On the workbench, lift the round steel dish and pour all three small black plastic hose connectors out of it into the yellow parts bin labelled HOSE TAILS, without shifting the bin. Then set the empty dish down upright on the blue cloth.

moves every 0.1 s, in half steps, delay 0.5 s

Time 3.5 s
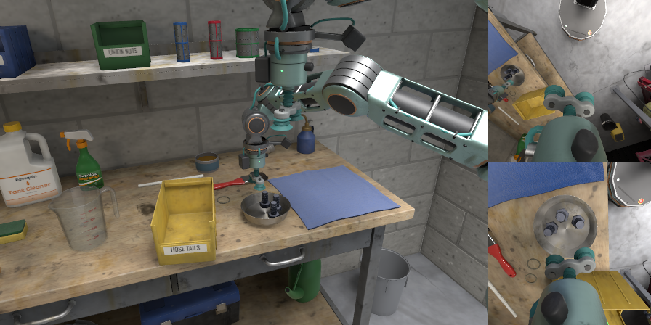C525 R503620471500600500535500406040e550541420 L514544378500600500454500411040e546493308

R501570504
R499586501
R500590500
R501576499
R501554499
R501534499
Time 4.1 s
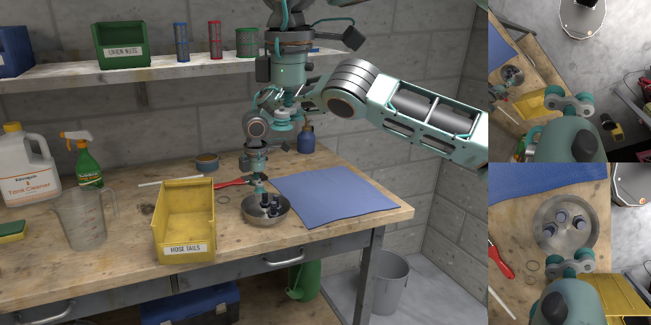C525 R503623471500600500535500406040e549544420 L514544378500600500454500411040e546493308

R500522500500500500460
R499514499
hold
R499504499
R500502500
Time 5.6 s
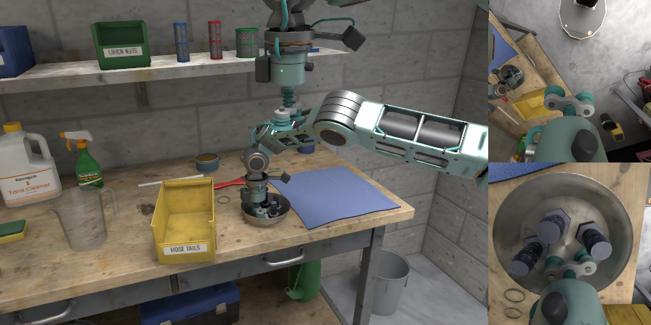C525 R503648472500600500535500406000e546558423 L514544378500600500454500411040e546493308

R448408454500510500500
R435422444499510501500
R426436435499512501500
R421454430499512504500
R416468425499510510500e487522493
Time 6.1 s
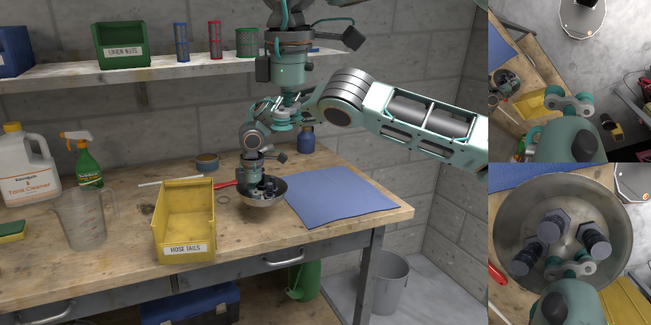C525 R500628469500600500531500405000e548545419 L514544378500600500454500411040e546493308

R413480423497510514500
R415488424496510516500
R423498430496510513500
R435502441499506510500
R452504458
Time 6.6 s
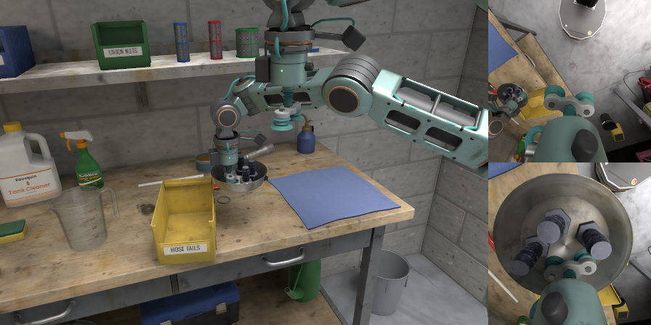C525 R483609453500600500521500402000e549541417 L514544378500600500454500411040e546493308

R470504473499500504500
R486502489
hold
hold
hold
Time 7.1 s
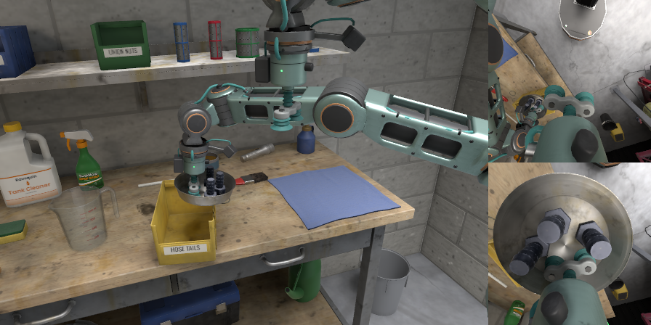C525 R462607435490599499513500401000e543551413 L514544378500600500454500411040e546493308

R494494500500500506500
R484490501500502511500
R470484504499502518500
R460480509496500527500
R453478510496500535500
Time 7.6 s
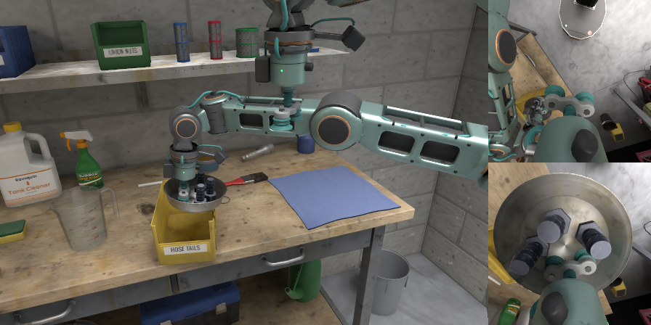C525 R458608431488599498513500401000e542556412 L514544378500600500454500411040e546493308

R451478513494500540500e504502513
R452478514496500541500
R455480514494500542500
R459480513494500542500
R465480516494500540500
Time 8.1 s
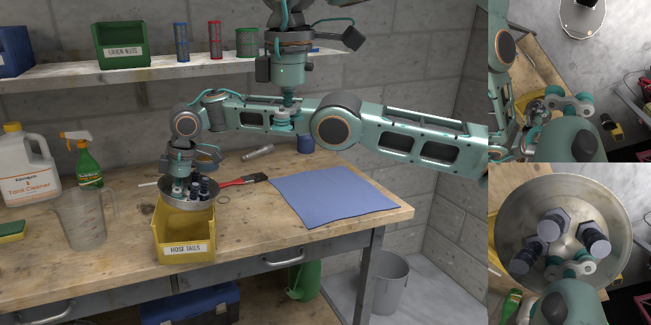C525 R453605432476597497513500401000e542556413 L514544378500600500454500411040e546493308

R470480516494500540500
R476482518494500540500
R480482517496500538500
R486482517497500537500
R490484516496500535500
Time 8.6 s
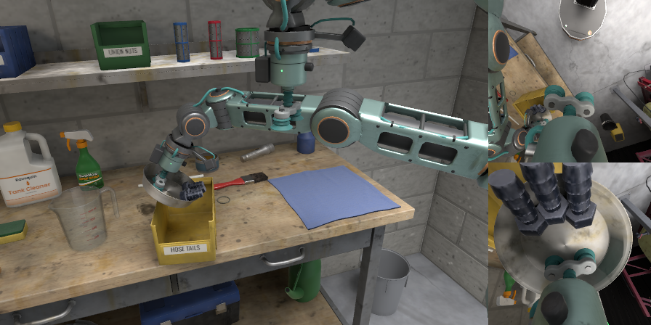C525 R442601435447584493513500401000e543555415 L514544378500600500454500411040e546493308

R494484517496502533500
R497484517496502533500
R499484516497500531500
R503486514496500530500
R506486514496500530500
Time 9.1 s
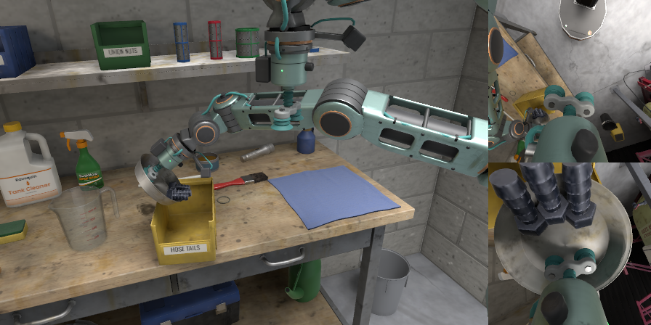C525 R435597440420558489513500401000e544550414 L514544378500600500454500411040e546493308

R507486516494500531500
R509486517496500533500
R510488516497500531500
R513490516497500528500
R510492510496500521500
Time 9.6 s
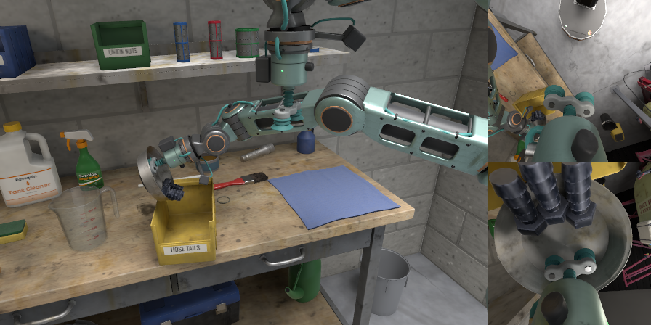C525 R434593444406533488513500401000e545549416 L514544378500600500454500411040e546493308

R507492504497500514500
R504494501500500508500
R501498499
hold
hold
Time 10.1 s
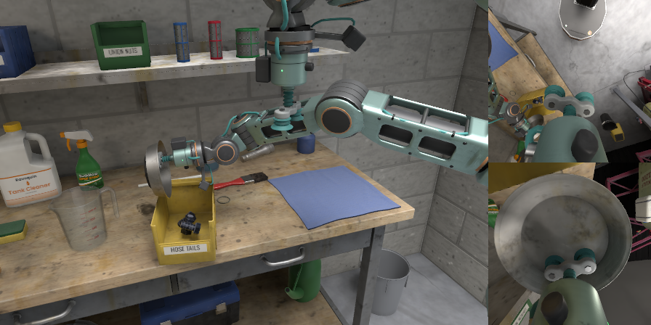C525 R437590449401507488513500401000e547553421 L514544378500600500454500411040e546493308

hold
R499498496
R497498494
R497498494
R499498496
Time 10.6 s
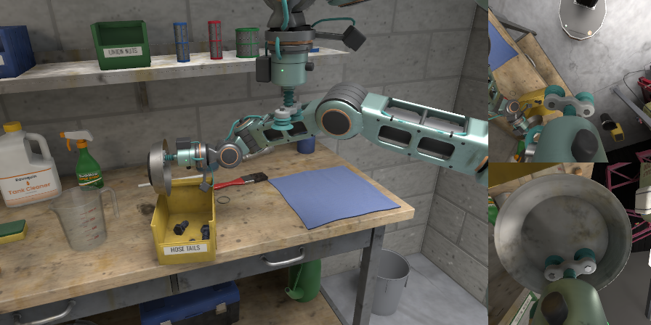C525 R438589450401500487513500401000e547554422 L514544378500600500454500411040e546493308

hold
hold
R510496504
R523496514500498497500
R544498530503498486500
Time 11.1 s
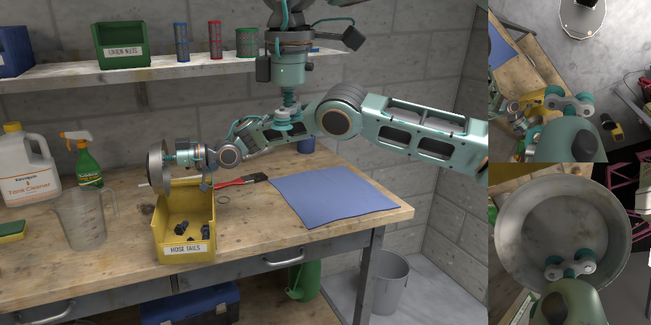C525 R437589449401500487513500401000e547554422 L514544378500600500454500411040e546493308

R562500542504500473500
R578506552504500462500
R589512555506500455500
R595518555507500450500
R596524553508500452500
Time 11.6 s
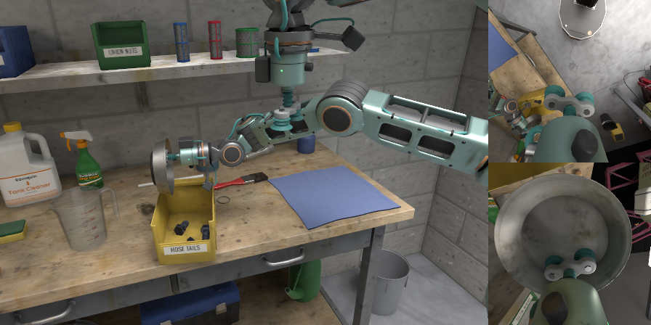C525 R440589451401501487513500401000e548552423 L514544378500600500454500411040e546493308

R595528552506498455500
R598530552504498456500
R599532551506500458500
R599534548507500459500
R599536545506500460500
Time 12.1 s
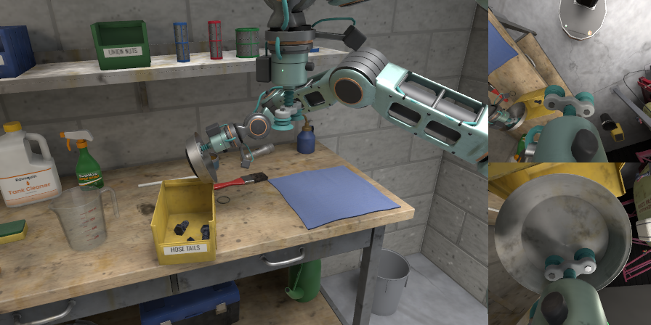C525 R460592464407534488513500401000e554538425 L514544378500600500454500411040e546493308

R599538545506500460500
R599540545504500462500
R601542544504500462500
R601544544506500463500
R599546542506500463500e497524514
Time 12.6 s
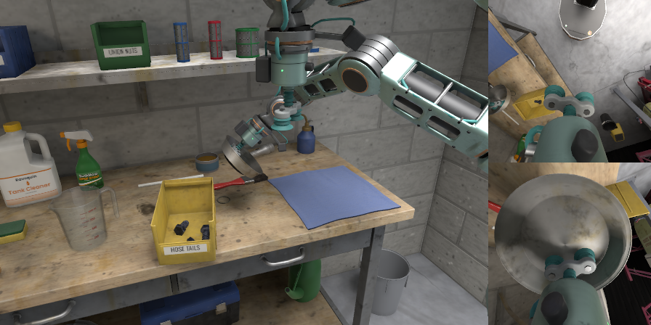C525 R488601478429570491513500401000e559533428 L514544378500600500454500411040e546493308

R599550539504500465500
R598552538504500465500
R598556538504500465500
R596558536506500463500
R592562535506500466500
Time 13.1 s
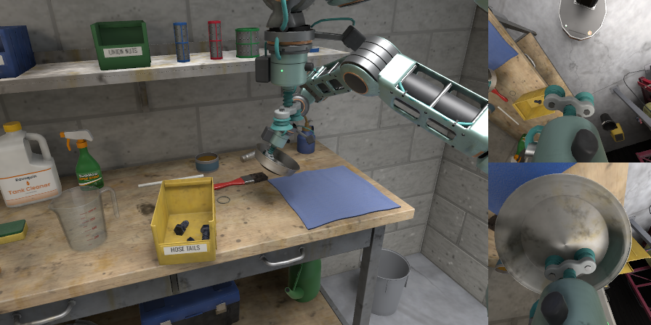C525 R513611489455589494513500401000e561534432 L514544378500600500454500411040e546493308

R586566532504500467500
R568574525504500476500
R548574520503500486500
R525562511501500493500
R511544506
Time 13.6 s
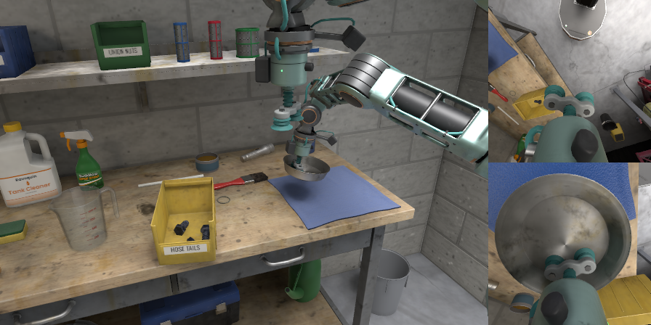C525 R538626499485599498513500401000e561542436 L514544378500600500454500411040e546493308

R503528500
R500516500
hold
R500502500
hold
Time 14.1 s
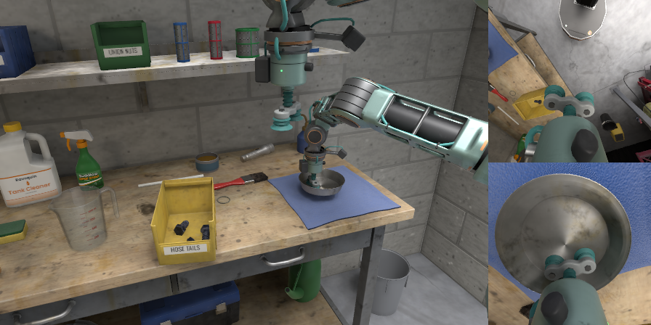C525 R551643504500600500513500401000e560555441 L514544378500600500454500411040e546493308

hold
R500500500500500500530
R500496500
R500488500
R500478500
R501458499
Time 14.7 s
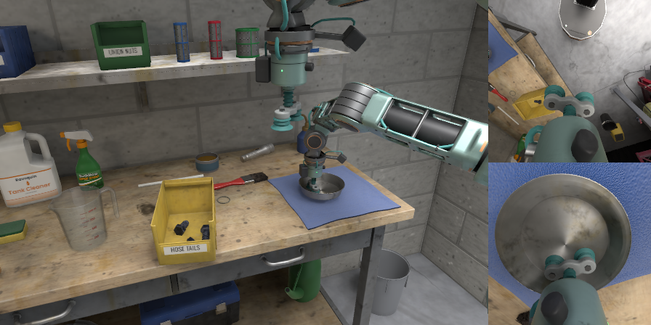C525 R551646504500600500513500401000e560558442 L514544378500600500454500411040e546493308

R501438496
R504418490
R507408484
R511414480e497446472
R513430479e496458473
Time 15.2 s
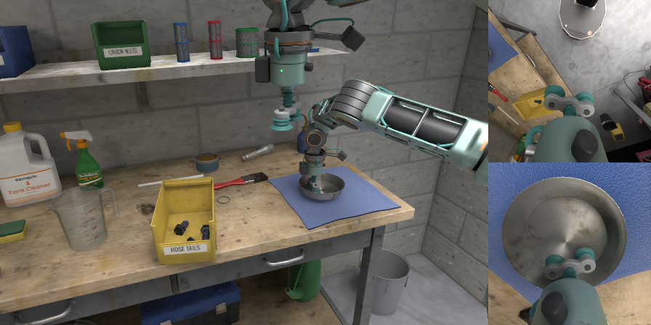C525 R551643504500600500513500401040e560556441 L514544378500600500454500411040e546493308

R510452484
R504472490
R503488494
hold
hold
